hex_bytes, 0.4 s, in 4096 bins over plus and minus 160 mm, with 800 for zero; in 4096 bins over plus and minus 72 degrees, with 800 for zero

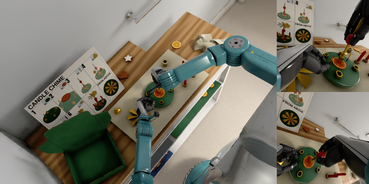R -30 1038 581, -1 100 0, -30 -1 95, 19, tips 14 29 124, 24 62 125, 5 64 125. L -74 1137 533, 51 59 63, 77 3 -64, 3, tips 20 -34 123, 18 -59 123, 6 -44 73. Base. Camera 2027, -11 88 46, 99 12 0

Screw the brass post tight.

8028058037FC802B69F137E06D287F81A88383380188E843800800800800800800DCE800800800800800800800800800800800800
